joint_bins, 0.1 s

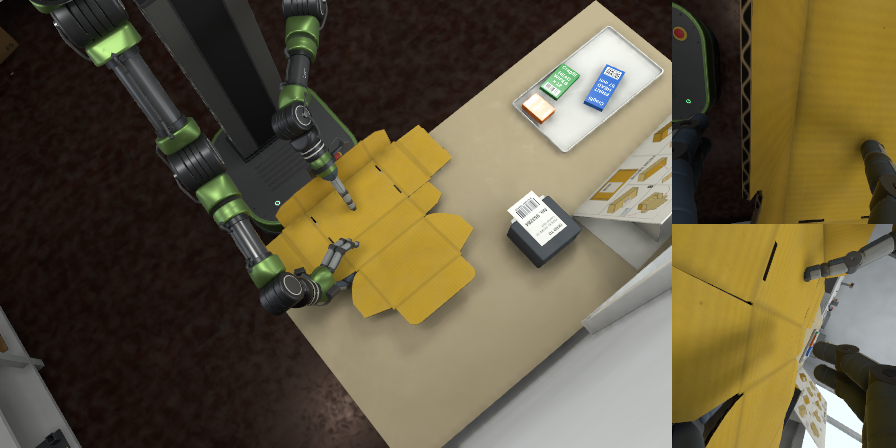R joints 6 36 45 34 -76 -130, 654 -95 870, -19 90 -39, -49 26 83, 56, tips 0 -39 146, 12 34 146, -12 34 147. L joints -41 -4 103 -36 -61 -132, 463 -13 821, 20 0 -98, 98 0 20, 126, tips 0 79 144, 12 -74 147, -12 -74 147. Torso joints 643. Base. Camera 1072 -209 2334, -33 8 -94, 61 78 -14

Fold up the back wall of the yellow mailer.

128 128 128 128 128 128 81 128 129 128 128 128 128 128 128 128 128 128 128 128 128 128 243 128 126 129 128 128 128 128 128 128 128 128 128 128
